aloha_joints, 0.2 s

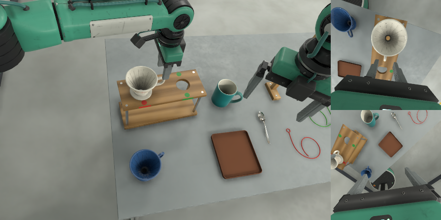R joints 105 34 -93 82 -78 97 -131, 665 -196 401, 0 0 -100, 0 -100 0, 110. L joints 91 14 -95 56 92 -86 -6, 757 91 245, 1 1 -100, 75 66 1, 42. Torso joints 674. Camera 305 -51 786, 51 12 -85, 42 -90 12
[1.586, 0.237, -1.656, 0.980, 1.614, -1.508, -0.109, 0.38, 1.838, 0.594, -1.627, 1.433, -1.366, 1.692, -2.295, 1.00, 0.674]

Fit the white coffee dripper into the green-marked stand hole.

[1.565, 0.240, -1.659, 0.988, 1.602, -1.492, -0.113, 0.38, 1.838, 0.593, -1.627, 1.433, -1.366, 1.692, -2.295, 1.00, 0.674]
